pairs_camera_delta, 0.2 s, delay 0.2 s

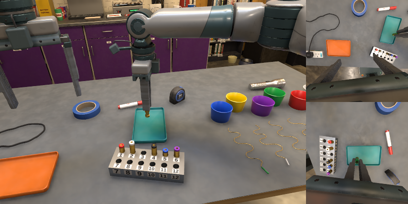R -20 10 667, 4 85 52, 15 -52 84, 15. L -249 -15 462, 4 85 53, 94 -21 27, 128. Camera 481, -4 -84 -53

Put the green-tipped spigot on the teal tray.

R: position x=+5 y=+7 z=+69 rotation rx=+1.1 ry=-0.1 rz=+0.0 grip=-14 | L: position x=+0 y=+0 z=+0
